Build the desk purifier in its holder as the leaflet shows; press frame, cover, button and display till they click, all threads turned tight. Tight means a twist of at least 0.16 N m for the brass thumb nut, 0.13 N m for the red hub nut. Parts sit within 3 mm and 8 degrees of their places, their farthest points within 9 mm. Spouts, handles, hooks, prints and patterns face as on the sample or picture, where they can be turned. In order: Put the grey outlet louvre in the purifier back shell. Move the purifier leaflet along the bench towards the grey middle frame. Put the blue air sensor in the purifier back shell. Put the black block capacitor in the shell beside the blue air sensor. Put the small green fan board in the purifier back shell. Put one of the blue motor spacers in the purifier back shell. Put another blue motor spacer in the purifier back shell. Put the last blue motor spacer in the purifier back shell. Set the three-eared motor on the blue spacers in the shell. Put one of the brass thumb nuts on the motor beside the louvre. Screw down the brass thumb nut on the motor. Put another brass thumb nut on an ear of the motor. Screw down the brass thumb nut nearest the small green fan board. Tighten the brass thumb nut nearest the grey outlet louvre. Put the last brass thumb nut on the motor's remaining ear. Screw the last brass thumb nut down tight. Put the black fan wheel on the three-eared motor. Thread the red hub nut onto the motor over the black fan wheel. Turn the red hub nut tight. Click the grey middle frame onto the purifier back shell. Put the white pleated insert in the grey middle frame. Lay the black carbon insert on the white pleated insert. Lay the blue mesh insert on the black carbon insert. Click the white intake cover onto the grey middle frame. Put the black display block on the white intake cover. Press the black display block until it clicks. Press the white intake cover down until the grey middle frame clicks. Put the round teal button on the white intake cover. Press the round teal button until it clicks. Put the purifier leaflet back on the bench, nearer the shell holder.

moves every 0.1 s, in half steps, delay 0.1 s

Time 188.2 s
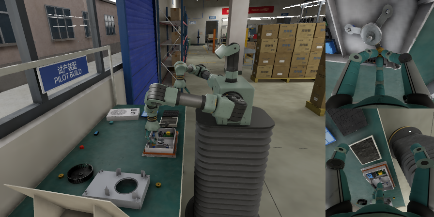C521 R529625623499600500553500415142t500418647i571541646m429541646e577583671 L479667537500600500553500415010t500514647i512494646m489494646e493570479

Lm495496502
L503504496i504498502
L505500495502502498500
L505498493502478498500i504497503
L503498496502436498500m496497503
L503500496500396500500i504498502
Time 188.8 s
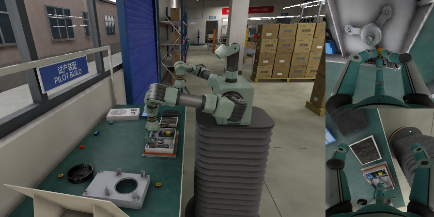C521 R529625623499600500553500415142t500418647i571541646m429541646e577583671 L480667537501600500554500416012t500514647i512493647m488492647e493570478

L504500498498372500500m502502499
L504500498498364500500i500498500m503503498
L502498500500360500500i498500499m503503498
L502498498500360500500i497500498
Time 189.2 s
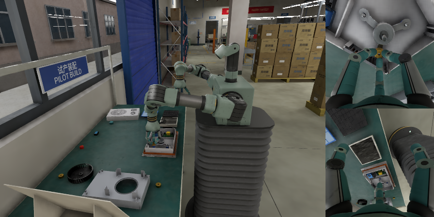C521 R529625622499600500553500415142t500418647i571541646m429541646e577583671 L480667537501600500589499455016t500514647i515492648m486491648e493571478

L501498496500360500500i497500499
L502498498500360500500i498501499
L502498498500360500500e499506504
L504498498500360500500
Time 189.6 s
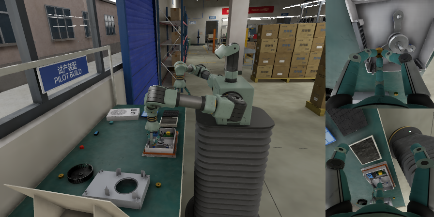C521 R529625623499600500553500415142t500418647i571541646m429541646e577583672 L480667537501600500591499540013t500514647i514493647m488493647e493572477

L504498498500360500500i497500499
L504498498500360500500
L502498498500360498500
L504498498500360498500
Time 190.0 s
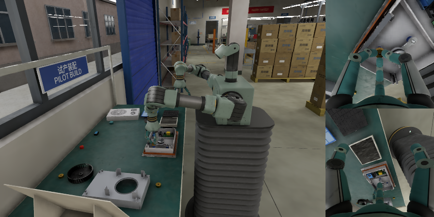C521 R529625623499600500553500415142t500418647i571541646m429541646e577583671 L480667537500600500536500593012t500514647i513493647m488493647e492573477

L504498498500360498500i497500499
L502498498498360500500i497501499
L502498498498358500500
L502498498498358500500
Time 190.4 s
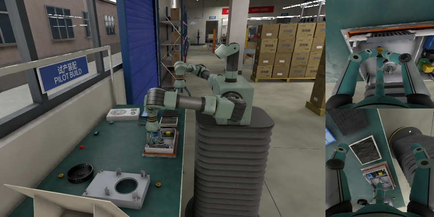C521 R529625622499600500553500415142t500418647i571541646m429541646e577583672 L480667537501600500459500591012t500514647i512493647m488493647e492575475

L502498498500360500500
L502498498500360500500e498512500
L502498498500360500500
L502498498500360500500
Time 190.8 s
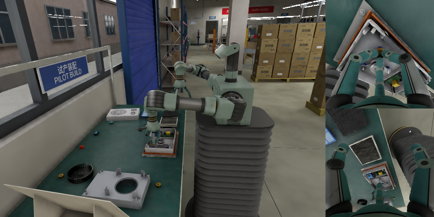C521 R529625623499600500553500415142t500418647i571541646m429541646e577583672 L480667537501600500410500544011t500514647i511493647m488493647e492577474

L502498498500360500500
L502498498500360500500i499500500m501502499
L502498498500360500500i500499500
L502498498500360500500
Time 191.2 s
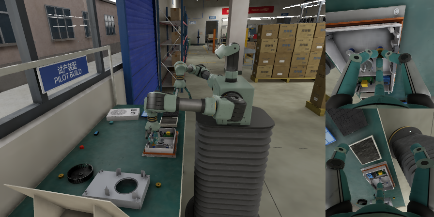C521 R529625623499600500553500415142t500418647i571541646m429541646e577583672 L480667537500600500409501459011t500513647i511493647m488492647e492578473

L502498498500360498500
L502498498500360498500i501500500m502503499
L502498498500358498500m502504499e498520500
L501498496498374500500
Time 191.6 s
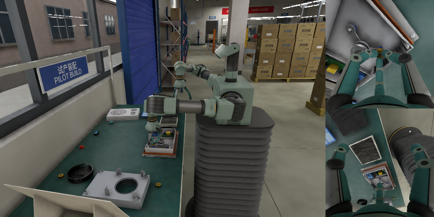C521 R529625623499600500553500415142t500418647i571541646m429541646e577583672 L480667537501600501465501406012t500513647i511493646m487492647e491582472

L501498496498400500500
Re498500500 L504498498498426500500m502504498e499542490
L504498498500440500500e501600478
L504498498500446500500i499501500e507644475
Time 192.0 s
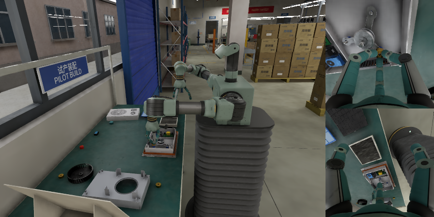C521 R529625623499600500553500415142t500418647i571541646m429541646e577583672 L480667537500600500526500403012t500513647i512493647m487492647e491584471

L501502496500452500500e514648482
L501508494500466500500m503503498
L501512496500500500500e510562501
L503512496500554500500
